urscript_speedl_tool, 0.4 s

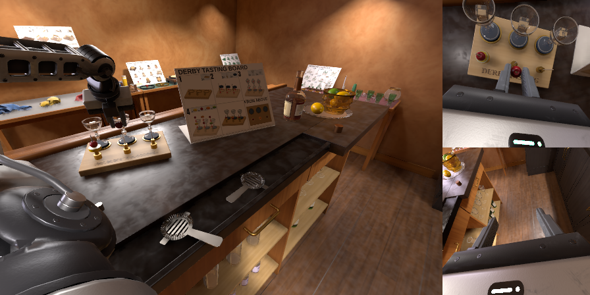R 519 135 65, 55 53 65, 76 0 -64, 76. L -319 238 567, -19 87 46, 92 0 38, 22. Base. Head 48 30. Camera 382, 0 50 87, 100 0 0

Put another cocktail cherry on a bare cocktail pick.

speedl(in_tool([0.000, 0.000, 0.000, 0.00, 0.00, 0.00]), a=5) # right
rq_move(78) # right
speedl(in_tool([0.012, -0.001, 0.014, 0.00, 0.00, 0.00]), a=5) # left
rq_move(206) # left
set_base([0.000, 0.000, 0.000])
set_head([0.00, 0.00])
